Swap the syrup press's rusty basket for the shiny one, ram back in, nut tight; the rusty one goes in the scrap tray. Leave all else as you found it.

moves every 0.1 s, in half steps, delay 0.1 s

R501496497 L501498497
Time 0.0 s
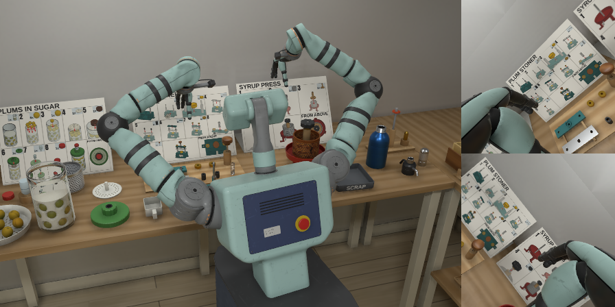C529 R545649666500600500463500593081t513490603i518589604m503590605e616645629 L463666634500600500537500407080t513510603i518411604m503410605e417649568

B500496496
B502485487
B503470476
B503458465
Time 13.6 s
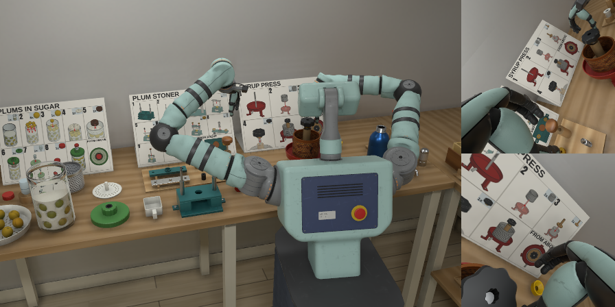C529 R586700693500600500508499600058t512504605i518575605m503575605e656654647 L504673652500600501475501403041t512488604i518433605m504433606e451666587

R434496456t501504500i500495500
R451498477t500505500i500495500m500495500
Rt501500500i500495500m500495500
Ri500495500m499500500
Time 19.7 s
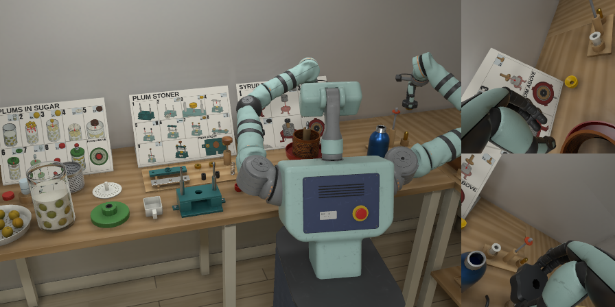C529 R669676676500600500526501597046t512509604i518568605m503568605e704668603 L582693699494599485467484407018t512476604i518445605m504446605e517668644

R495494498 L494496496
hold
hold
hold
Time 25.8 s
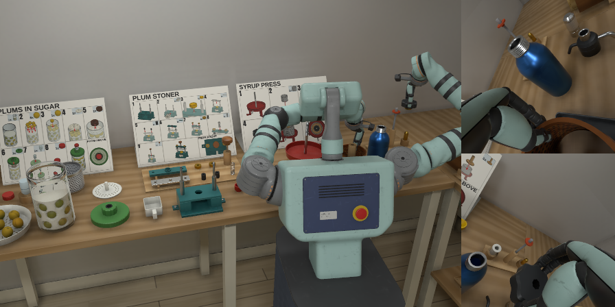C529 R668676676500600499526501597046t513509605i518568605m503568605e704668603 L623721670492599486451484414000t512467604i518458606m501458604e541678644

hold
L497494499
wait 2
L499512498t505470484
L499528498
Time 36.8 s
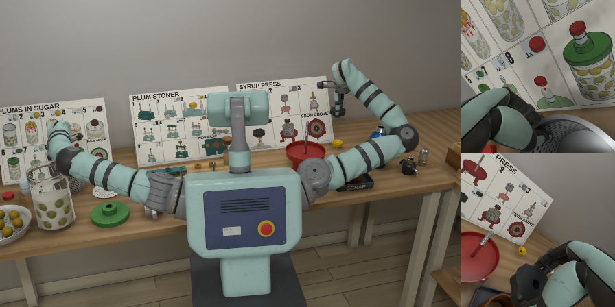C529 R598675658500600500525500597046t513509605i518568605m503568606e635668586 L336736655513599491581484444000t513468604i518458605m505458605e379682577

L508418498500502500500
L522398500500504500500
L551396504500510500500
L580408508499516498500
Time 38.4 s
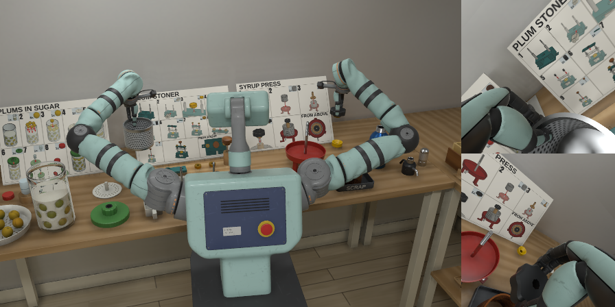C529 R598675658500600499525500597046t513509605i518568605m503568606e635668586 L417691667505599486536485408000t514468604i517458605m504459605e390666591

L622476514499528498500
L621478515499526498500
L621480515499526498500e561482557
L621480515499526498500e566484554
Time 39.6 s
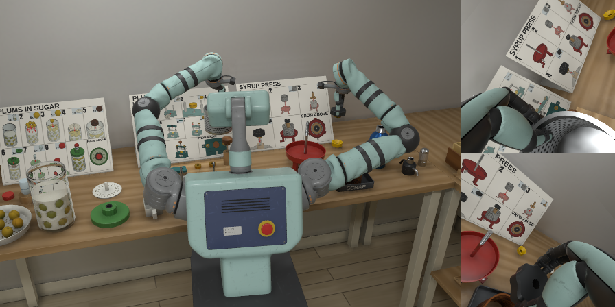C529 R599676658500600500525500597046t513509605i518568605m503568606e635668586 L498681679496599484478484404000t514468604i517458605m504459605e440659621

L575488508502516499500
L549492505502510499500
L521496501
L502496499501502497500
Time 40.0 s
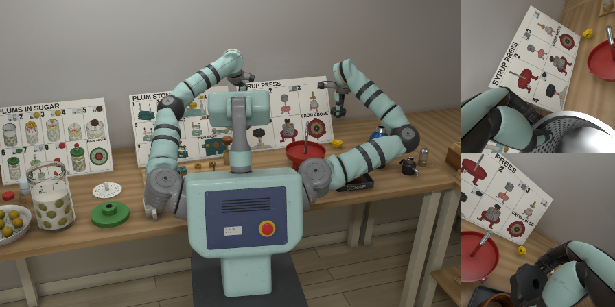C529 R599676658500600500525500597046t513509605i518568605m503568606e635668586 L513679681494599485467484407000t514468604i517458605m504459605e453659622

hold
hold
hold
hold
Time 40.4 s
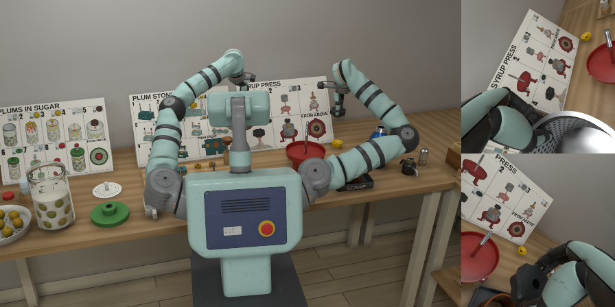C529 R598675658500600500525500597046t513509605i518568605m503568606e635668586 L513679682495599485466485407000t514468604i517458605m504459605e453659622

L496496495
L494496496
hold
Lt503470485
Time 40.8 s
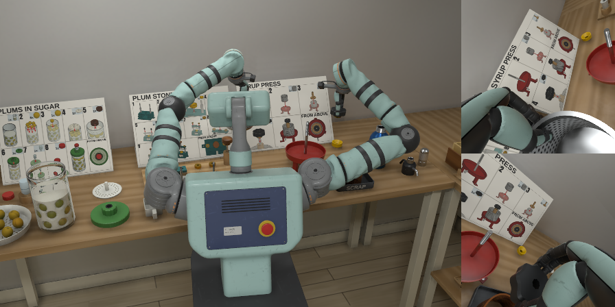C529 R599675658500600500525501597046t513509605i518568605m503568606e635668586 L512679682495599486466485407000t514468604i517458605m504459605e452659623

hold
hold
B500498500
B502489500
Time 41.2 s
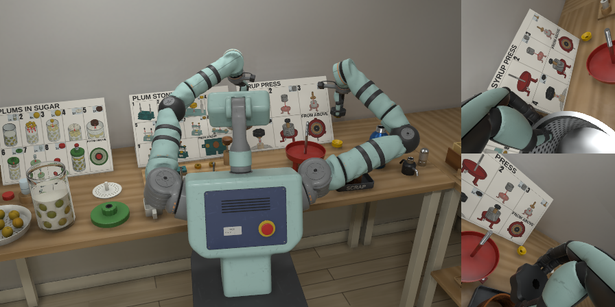C529 R599675658500600500525501597046t513509605i518568605m503568606e635668586 L512679682495599485466485407000t514467605i517458605m504459605e453659623

B504477500
L508498498 B505466500
L511498499499500503500 B506456500
B508448500
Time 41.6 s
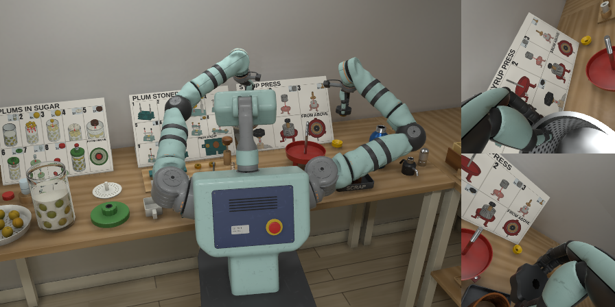C529 R609675661500600499525500597046t513509605i518568605m503568606e649668589 L523679685495599485466485407000t514467605i517458605m504459605e467659626

B509442500
B509438500
B510437500
L500496496 B510439500
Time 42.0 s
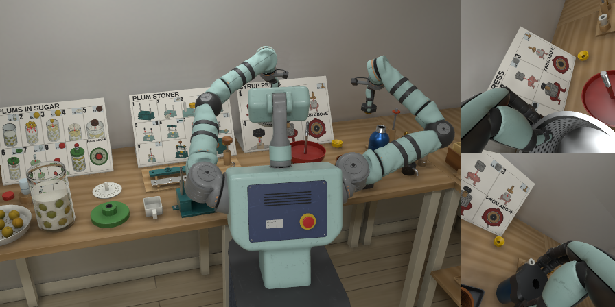C529 R635676668500600499525501597046t513509605i518568605m503568606e675668597 L549679692495599485467484407000t514467605i517458605m504459605e493659633

B509442500
B507449500
B506457500
B505466500
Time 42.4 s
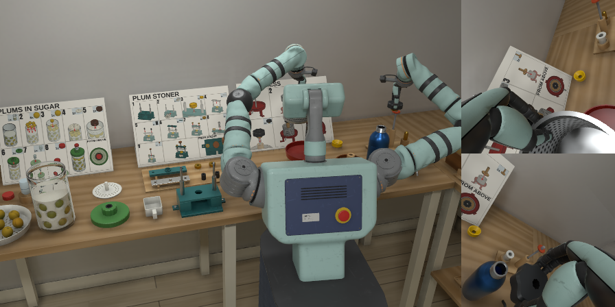C529 R660676675500600499525501597046t513509605i518568605m503568606e697668603 L574680698494599485467484407000t514467605i517458605m504459605e515659639

B503478500
B502490500
hold
hold
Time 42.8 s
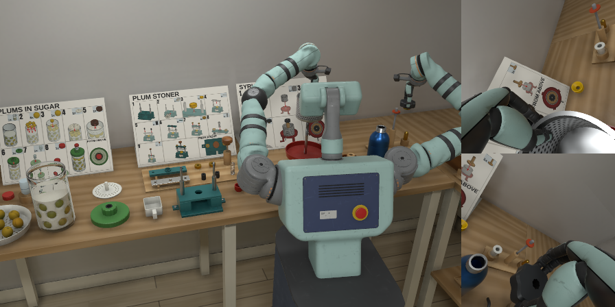C529 R667676677500600500525501597046t513509605i518568605m503568606e703668605 L581679700495599485467484407000t514467605i517458605m504459605e520659641

hold
hold
hold
hold
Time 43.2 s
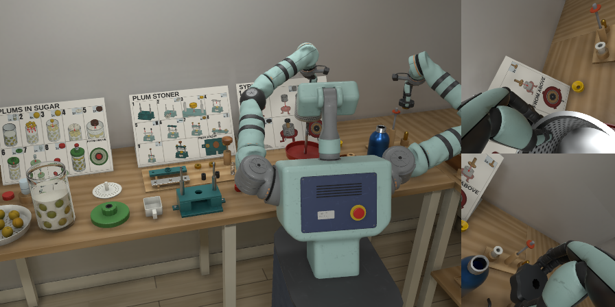C529 R667676677500600500525501597046t513509605i518568605m503568606e703668604 L581679700495599485467484407000t514467605i517458605m504459605e521659641

hold
L494504496
L496512495
L496516495
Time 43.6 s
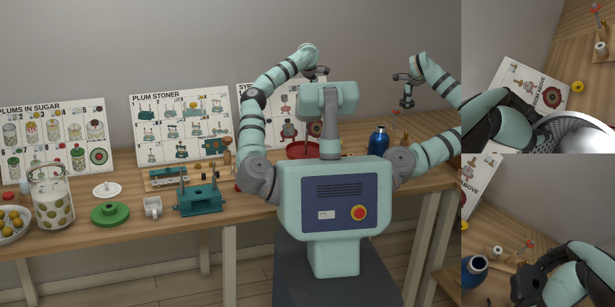C529 R667675677500600500525500597046t513509605i518568605m503568606e703668604 L580681700495599485467485407000t514467605i517458605m504459605e520660641

L496516495
L496518495
R498496496 L496520495
L496530497
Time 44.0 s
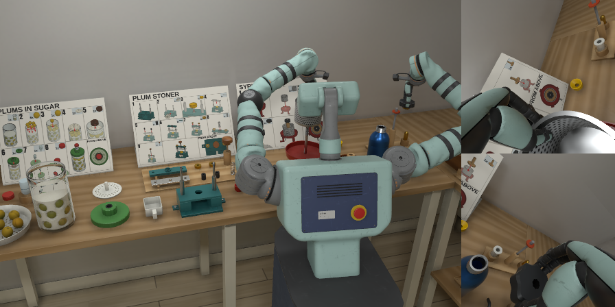C529 R667676677500600500525501597046t513509605i518568605m503568606e703668604 L580686700495599485467485407000t514467605i517458605m504459605e517662642

L498542496
L498560496t503470484m500508496
L496574497
L498582496
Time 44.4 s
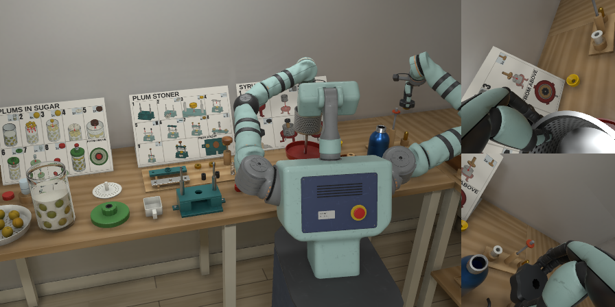C529 R667676677500600500525501597046t513509605i518568605m503568606e703668604 L580698700495599486467485407000t514467605i517458606m503459605e513669645

L498580496i498520490m502506496
L496570497
L496558497
L498542496t503471484m500509495
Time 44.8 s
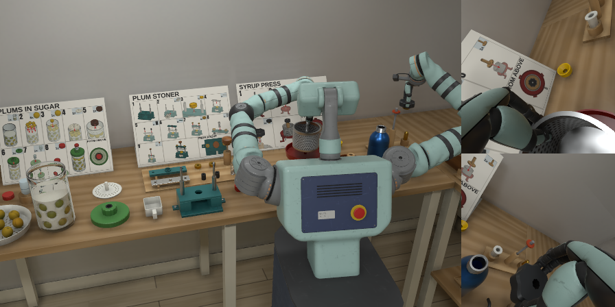C529 R667676677500600499525501597046t513509605i518568605m503568606e703668604 L580715700495599486467485407000t513467605i518457606m504458605e510678647

L498526496t502477489i498515493m499508496
L499512498t500492497i499505498m500502499
L499502498t500501500i500499500m502499500
Lt500501500m502498500
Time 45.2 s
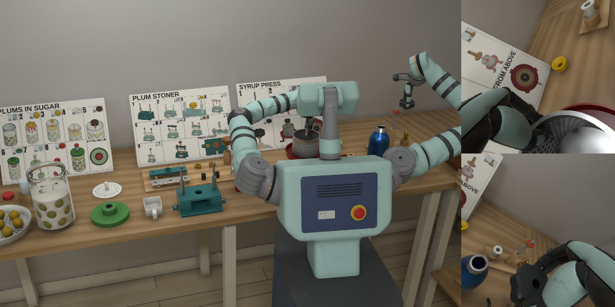C529 R667676677500600500525500597046t513509605i518568605m503568606e703668604 L580721700495599485467484407000t514468605i518457606m503458605e510681647

Lt500502500i500498500m501498500
Lt500502500i500498500m501497500
Lt500505500i500492501m501493500
Lt500508500i499487500m500489500
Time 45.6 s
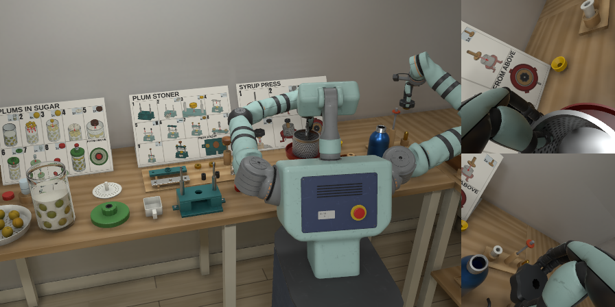C529 R667676677500600499525501597046t513509605i518568605m503568606e703668604 L580721700495599485467484407005t513471605i518453606m505454605e510681647

Lt499505500i500491499m499491500
Li500496499
L499496498
Li500501500m499500500
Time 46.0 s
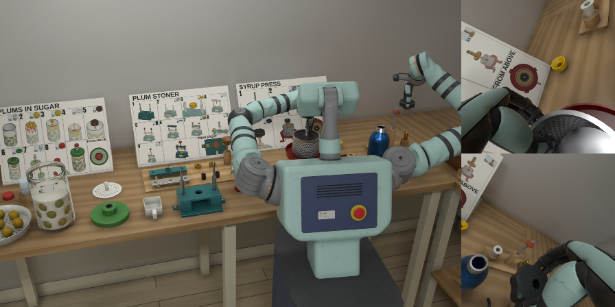C529 R667676677500600500525501597046t513509605i518568605m503568606e703668604 L580721700495599485467484407018t513476605i518445606m504445605e510681647

hold
hold
L498474496t500502500i500498500m500498500
L498448496
L498424496
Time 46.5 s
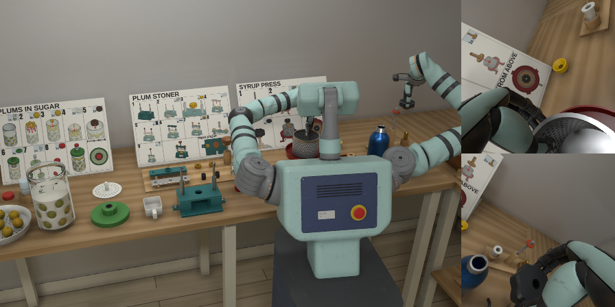C529 R667676677500600499525501597046t513509605i518568605m503568606e703668604 L580716700495599485467484407020t512477605i518444605m503444605e510678647

L498404496
L501390493
L509394482502502499500t500502500i500498500m500498500
L535430454505506497500t500507500i500493500m500492500
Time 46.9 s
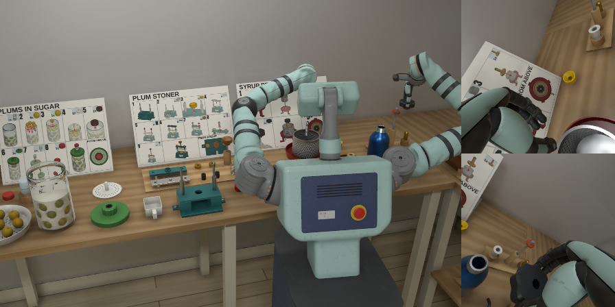C529 R667676677500600500525500597046t513509605i518568605m503568606e703668604 L581694699495599486466485407022t512478605i518443605m503443605e515666644

L559474425508508498500t500509500i500491500m500491500
L571498412510510497500i500493500
L572506410509512496500
L572510410506512495500
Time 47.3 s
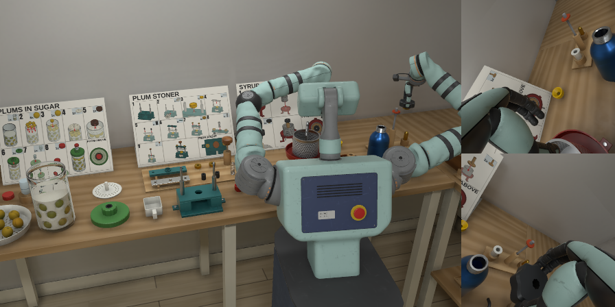C529 R667676677500600499525501597046t513509605i518568605m503568606e703668604 L596692681496600493459492409039t512486605i518434606m503434605e518662642

L572512410506510495500
L569528413506510495500
L562546421506510495500
L544564443505508496500
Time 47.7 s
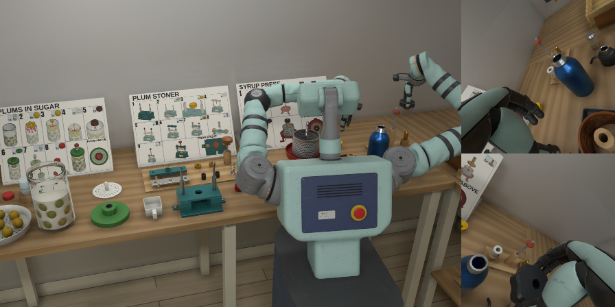C529 R667676677500600500525500597046t513509605i518568605m503568606e703668604 L612699663499600499452499412040t512487605i518434606m503434605e526661641

L525576465
L511566481502502499500
L503544492
R498494496 L498522496
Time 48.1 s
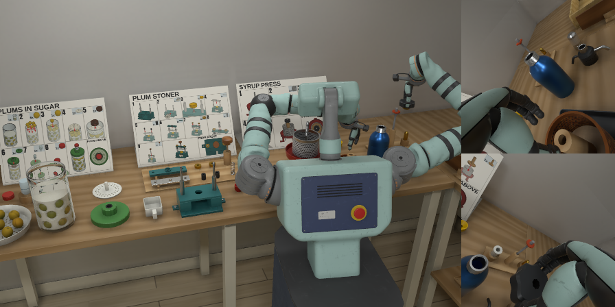C529 R667676677500600499525501597046t513509605i518568605m503568606e703668604 L616713659500600501450500413040t512487605i518434606m503434605e529666643

hold
hold
hold
L499512498
L498530496
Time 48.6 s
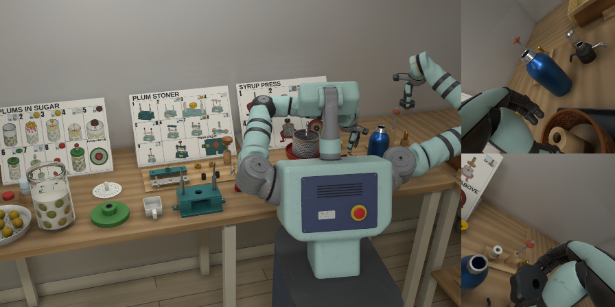C529 R667676677500600500525500597046t513509605i518568605m503568606e703668604 L616715659500600501450501413040t512487605i518434606m503434605e529668644

L497538495497500499500
L497538495t500496500i500503500m500503500
L498534496t500493500i500506500m500505500
L496528497m500505500
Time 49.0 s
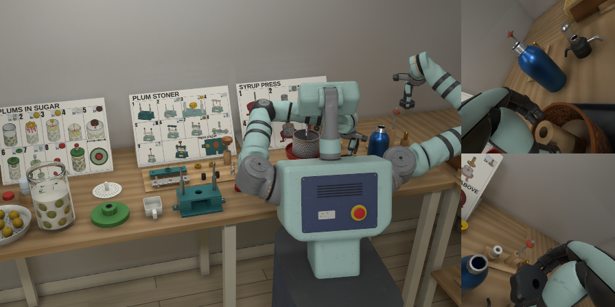C529 R667676677500600499525501597046t513509605i518568605m503568606e703668604 L616724658500600499450499413037t512485605i518435606m503435605e530673645

L498516496t500494500i500506500m500505500
L498502496t500495500i500506500m500505500
Lt501500500i500506500m500505500
Li500501500m500505500
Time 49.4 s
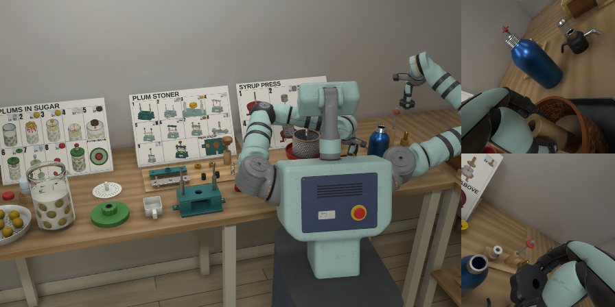C529 R667676677500600500525500597046t513509605i518568605m503568606e703668604 L616727658500600499450500413026t512480605i518441606m503442605e530674646

Lt500498499i500503499m500501499
Lt501488497i500506498m500501499
Lt501481495i499511497m500503498
Lm500504499
Lt501484496i499511497
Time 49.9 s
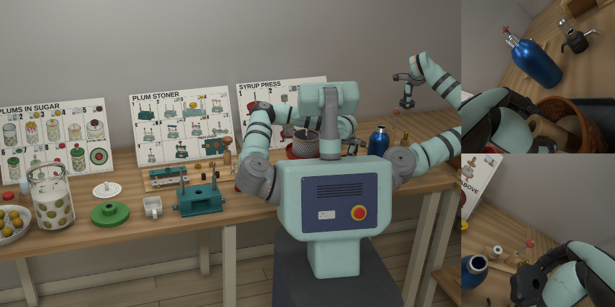C529 R667676677500600500525500597046t513509605i518568605m503568606e703668604 L616727658500600499450500413023t512479604i518443606m503443605e530674646

hold
L499494498t502485496
L499478498
L498456496
L496432497
L497414499t502484496i500512497m500505499
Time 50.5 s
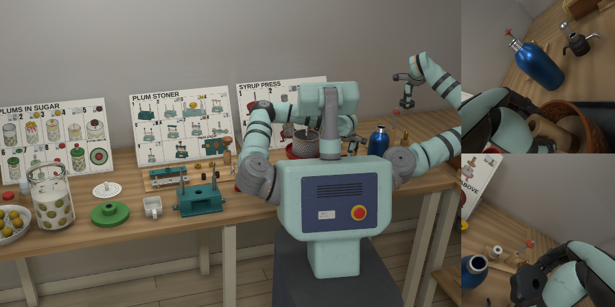C529 R667676677500600499525501597046t513509605i518568605m503568606e703668604 L616721658500600499450499413023t512479604i518443606m503443605e529669644

L499406498t502482495i500514496m500506498
L497404499t503480494i499515496
L494404501t503479493
L490406503
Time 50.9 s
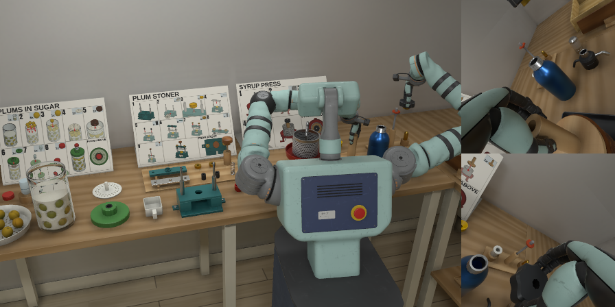C529 R667676677500600500525500597046t513509605i518568605m503568606e703668604 L616701658500600499450500413022t512479604i518443606m503444605e529658640

L480408510500498500500i499515495
L469412519500496500500
L457424530502494499500
L445436538502492499500
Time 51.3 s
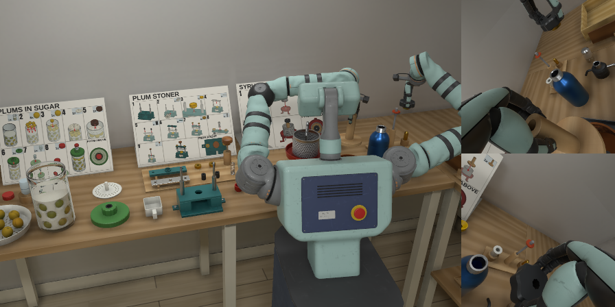C529 R667676677500600500525500597046t513509605i518568605m503568606e703668604 L611681662500600499452499412022t512478604i517443606m503444605e525651636

L435454545500492500500
L429472550501492502500
L426486554501490502500
L423496553500490500500
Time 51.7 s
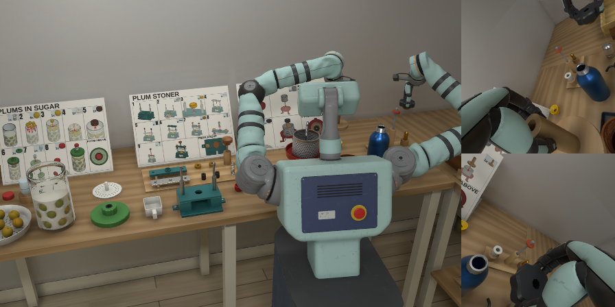C529 R667676677500600500525501597046t513509605i518568605m503568606e703668604 L597673673500600499457500410022t512478604i517443606m503444605e515651636

L425500552500490500500
L431502549501490502500
L443502539501492502500
L459500526
